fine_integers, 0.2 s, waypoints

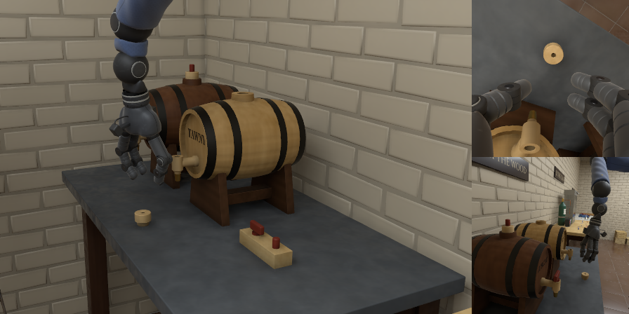R 487 276 134, 11 19 -98, -69 72 6, 50, tips 0 -36 176, 15 36 178, -15 35 178. Camera 512 -1017 521, 14 96 -26, 99 -14 1
48727,27603,13381,-11002,27524,2002,4962,0,-3650,17640,1517,3616,17784,-1517,3508,17803

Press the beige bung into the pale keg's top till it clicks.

47304,27125,11161,-12709,27338,1819,5006,0,-3669,17605,1517,3597,17774,-1517,3599,17791
